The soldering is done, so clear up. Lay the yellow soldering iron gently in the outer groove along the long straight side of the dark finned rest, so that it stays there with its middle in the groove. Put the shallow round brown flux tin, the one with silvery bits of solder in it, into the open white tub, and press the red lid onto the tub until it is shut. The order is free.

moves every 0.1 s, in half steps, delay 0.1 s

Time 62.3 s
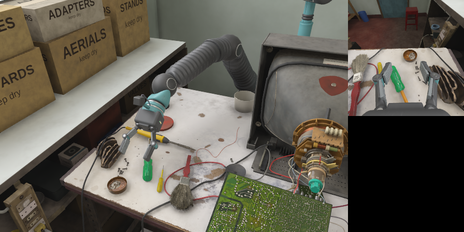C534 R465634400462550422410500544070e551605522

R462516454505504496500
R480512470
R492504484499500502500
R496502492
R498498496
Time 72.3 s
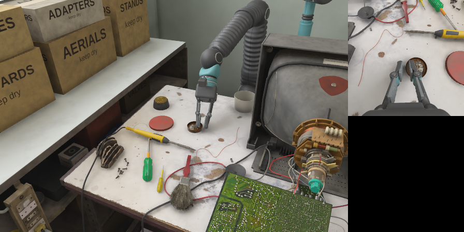C534 R519644449481572434404500528009e587583564

hold
hold
hold
hold
R502490501
R505478504
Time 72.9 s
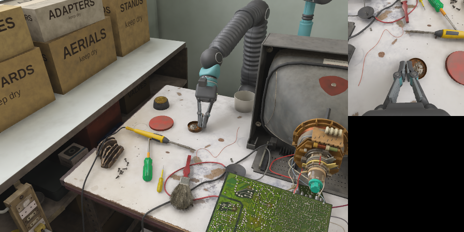C534 R519644449481572434404500528003e587583564

R510460507
R518448513500500497500
R538444526500500493500
R557446538501498488500
R572452547502498487500
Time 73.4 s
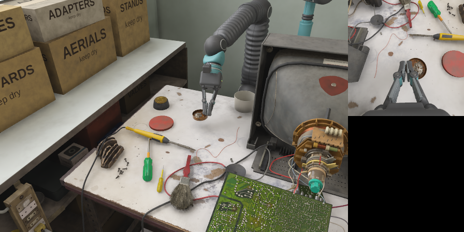C534 R527631455484573434404504528003e592582571

R581460552504498485500
R586464555504500481500
R583470556504498475500
R582480554505498466500
R579490552507496460500
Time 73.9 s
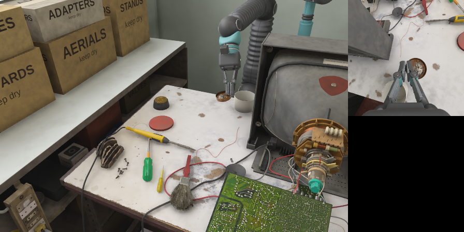C534 R548622469499577436406522527003e602584586

R575496547509496459500
R567500543507496460500
R549502532507498468500
R531502519504498478500
R517502508
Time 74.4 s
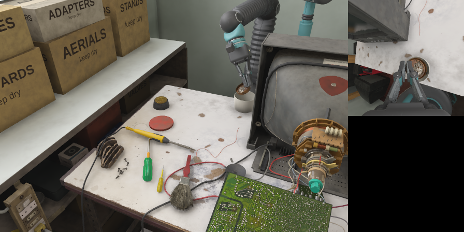C534 R563622478522577440416546527003e606585591

R506500505501500496500
hold
hold
hold
R500510500
R500522500
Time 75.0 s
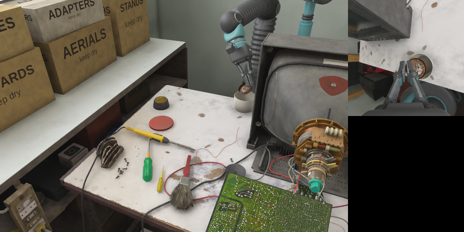C534 R564622479525576441417549527003e607585591

R501534498
R500542497
R498544499
R497540500
R496532502
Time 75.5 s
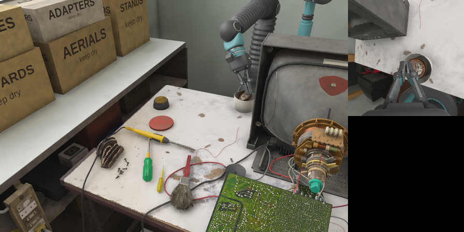C534 R564631479525576441417549527003e607585591

R496524505
R496518505
R498512503500500500510
R499508502500500500506
hold
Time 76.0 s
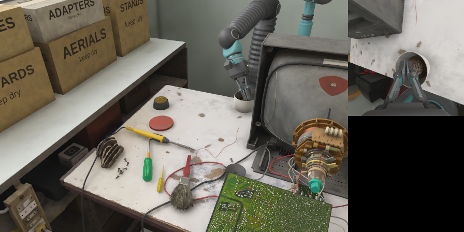C534 R564637479525576441417549527003e607585590

hold
hold
hold
hold
hold
R501492498
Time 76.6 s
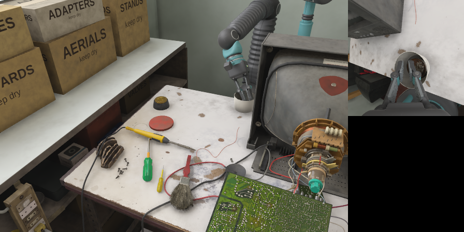C534 R564638479525576441417549527012e607585591

R504482498
R504466498
R501452496500498500513
R483448490499492504500
R460454480497484510500
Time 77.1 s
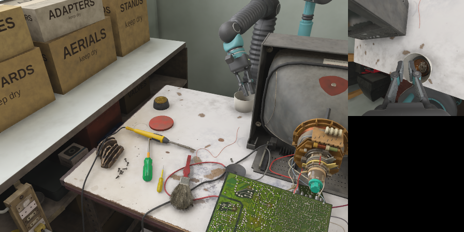C534 R564630479526576441416548526012e607585591

R429468469494474518500
R405484460492464524500
R390498457491458528500
R383506459490456530500
R379514464489454532500
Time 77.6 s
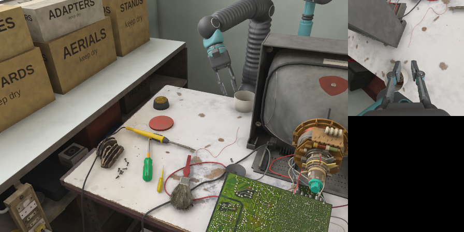C534 R538624469527579445404528493025e590582569

R377518467489452532500
R379520468489450532500
R379522468489450534500
R380520467489452534500
R378520465487452533500
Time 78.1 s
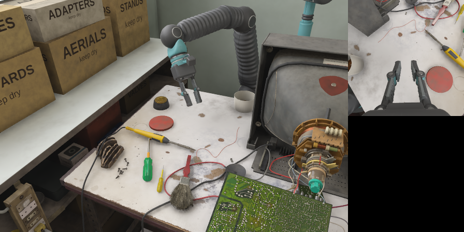C534 R509629461528581449412501453025e570586553

R377520467487450533500
R379520468487452533500
R385520470489454532500
R393518472491458528500
R421514478493468522500
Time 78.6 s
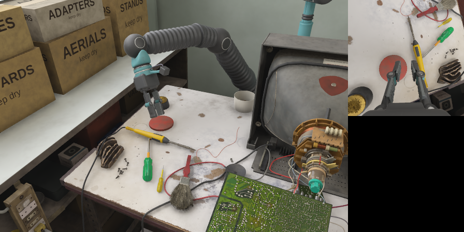C534 R475634452526585453448472420025e537607533

R451508485494480515500
R478500493497490508500
R490500497
hold
hold
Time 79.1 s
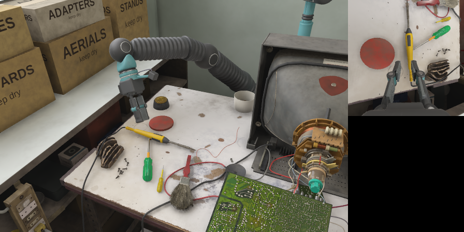C534 R468636450524585454458467416025e530615529

hold
R498504493499500502500
R492512487
R487520480499502502500
R484526478
R487526480
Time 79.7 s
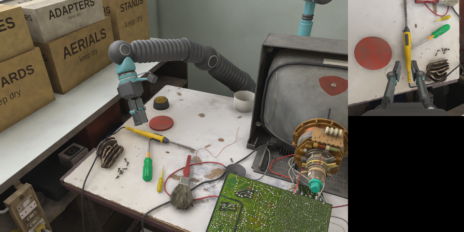C534 R466638447523585453457466416025e528619526

R492524487
R496518495
R498512496
hold
hold
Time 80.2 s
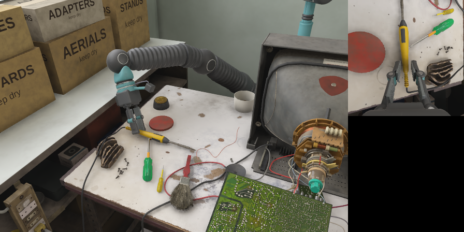C534 R464644444523585453457465416025e527620525

R500500503500500500475
hold
hold
R500498500
hold
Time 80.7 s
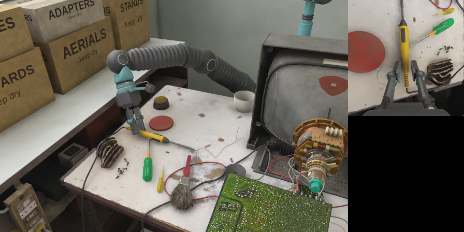C534 R464644444523585453457465416025e527620525

hold
R500500500
hold
hold
hold
R502492504
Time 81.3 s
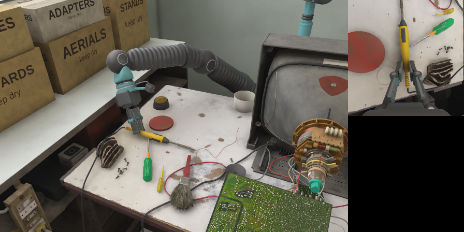C534 R464643444523585453457466416015e527620525

R504482508
R508466516498502499500
R508458519498506499500
R506460512498516499500
R502472501498528499500
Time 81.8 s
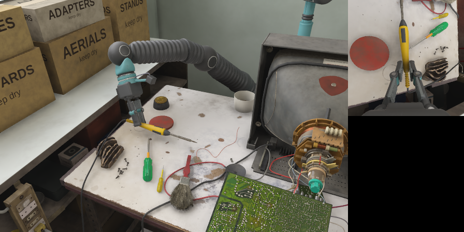C534 R466636447522585452454465418015e528617527

R496488489498542499500
R493496480498550499500
R489502474496554499500
R487502475496556499500
R488502476497556500500
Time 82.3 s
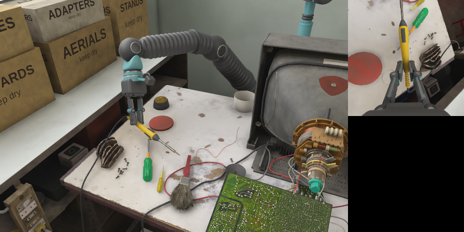C534 R464634443501584445425465444015e538608531

R488502476497556500500
R489502474496556499500
R488502476496556499500
R488502476497556498500
R488502476497556498500
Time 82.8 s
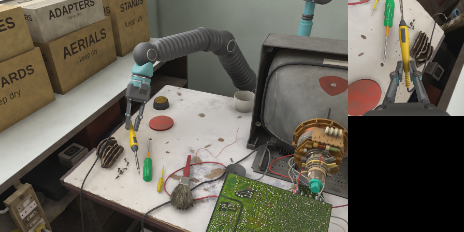C534 R461635437475582449407465489015e546603530

R490502477497554500500
R491502478497550500500
R494500485497536500500
R494502491498522499500
R498498496500512500500
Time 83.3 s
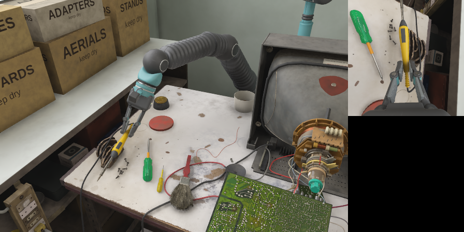C534 R458636432457582462410466528015e548605524

R498502499500506500500
hold
hold
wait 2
R497502500
R495504504
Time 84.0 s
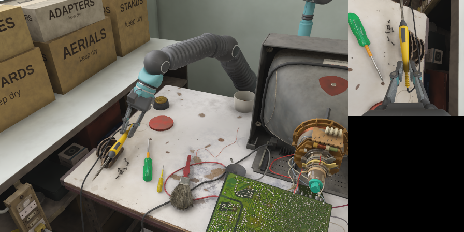C534 R458636431456582463411466532015e548606523

R492506504
R492506504
R492508504
R492506504
R492506504
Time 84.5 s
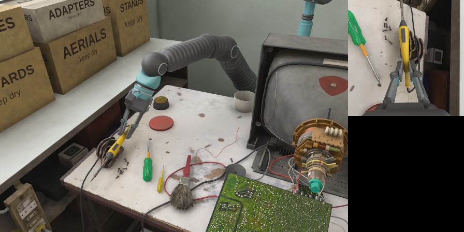C534 R456638432456582463411466532014e547606523

R495506504
R496508502499500502500
R499508502
R499510502
R500510500
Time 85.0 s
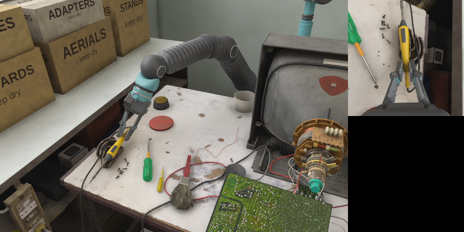C534 R455640433455581463412466532014e547606523

R500512500
R500498500
R499496502
hold
hold
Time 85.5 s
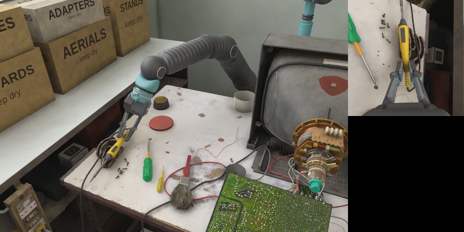C534 R455641433455581463412466532014e547606523

hold
hold
R500500500
R500502500500500500510
hold
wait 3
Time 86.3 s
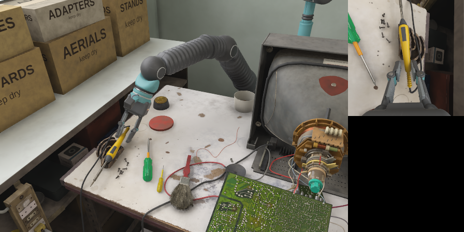C534 R454641433455581463412466532025e547606523

hold
hold
R500492500
R502484501
R503472502
R505462506
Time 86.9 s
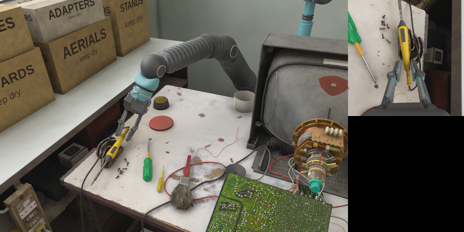C534 R455639433455581463412466532025e547606523

R518460519498500499500
R535466534497500498540
R553480550495502494540
R563498560492502487540
R567510563486502479540
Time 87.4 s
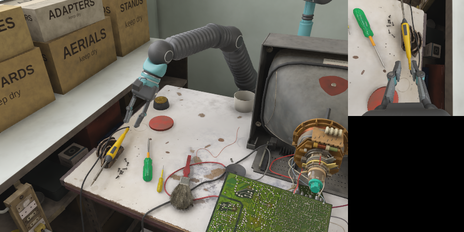C534 R465632443459582460410471534025e556596534

R567516563482502474540
R564520558482502471540
R559518552483500472540
R542514537487500480523
R525508524492500487500
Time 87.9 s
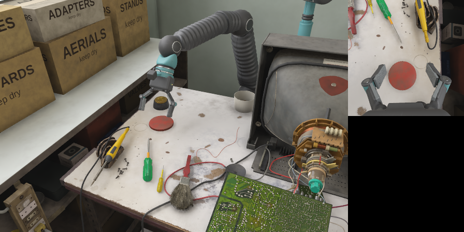C534 R480636456475582449407495537096e566588548

R512506511
R505502506500500497500
hold
hold
hold
R502514501
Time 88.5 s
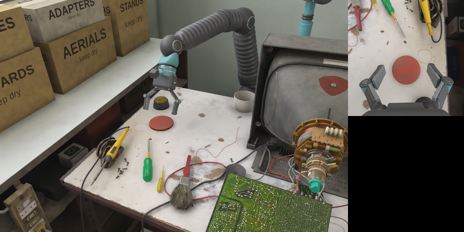C534 R482637458478582447407500538096e569587552

R502530501
R502544501
R502548501
R502536501
R502520501
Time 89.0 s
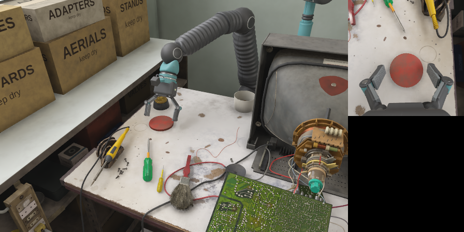C534 R483645459478582447407500537096e569587551

R500508500
hold
hold
R500498500501500498483
hold
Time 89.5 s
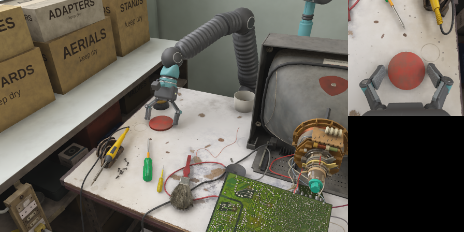C534 R483648459478582447407500537096e568587551

R500500500500500500500
hold
hold
hold
hold
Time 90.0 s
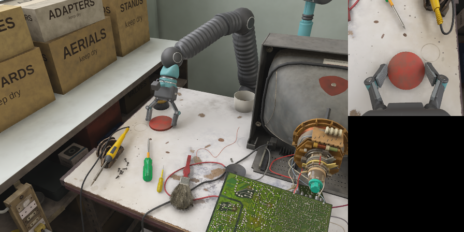C534 R483648459479582447407500537087e568587551

hold
R502490501
R508478503
R526464512500496500500
R550458520500494500500
R580462533500490500500
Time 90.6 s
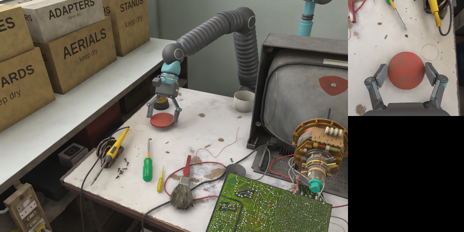C534 R486643460480582447407500536087e573586555

R603472543500486500500
R617476548500484500500
R620478551501482498500
R620478551501482498500
R621480549501482498500
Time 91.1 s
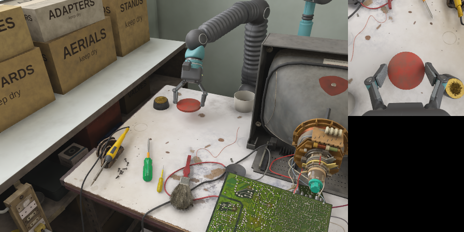C534 R511636470485582444403499525087e590582569

R618482549501486498500
R612486547501488498500
R605492544
R594498538
R569500527
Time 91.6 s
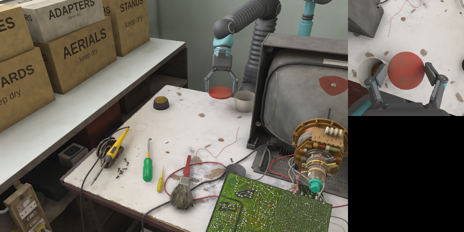C534 R544632484491582443401499515087e610586595

R542500517
R520500507
R508498503
R502500501
R502500501
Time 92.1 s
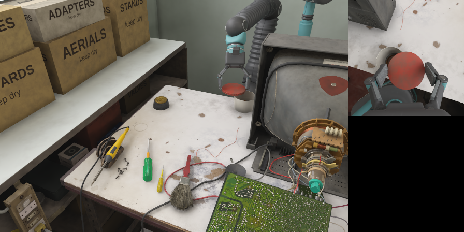C534 R552632487492582443401500514087e612588600

hold
hold
hold
R510500490
R523502480
R536504469500498500500
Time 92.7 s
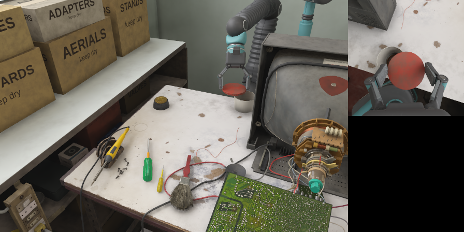C534 R554632486492582443401500514087e610588600

R541504466
R533504473
R519504484
R509502494
hold
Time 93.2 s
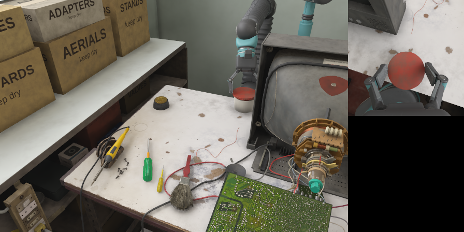C534 R561633480492582443401500514087e606587601

R500500500
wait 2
R500502500
R499504502
R499508502
R500510500
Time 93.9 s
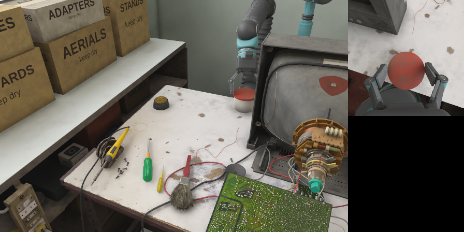C534 R562634480492582443401500513087e606587601

R498510499
R498508499
R498508499
R500510497
R500514497
R500516497
R500518497
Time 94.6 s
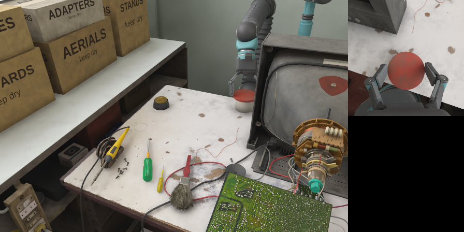C534 R561635480492582443401500513087e606587601

R500522497
R501524496
R499526494
R499528494
R499530494
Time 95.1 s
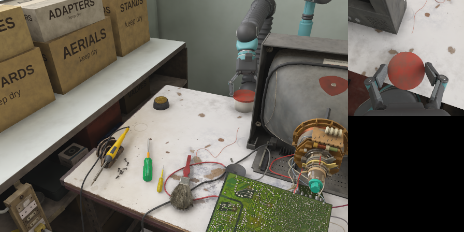C534 R561635480492581442401500513087e606587601

R498530493
R498500499501500498500
hold
hold
hold
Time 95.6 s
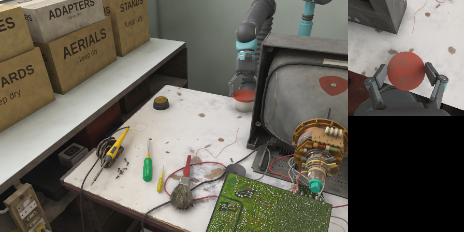C534 R561636479492581442401500513087e606587601

R502498501
hold
R500496500
R499492502
R492486507
R481484518
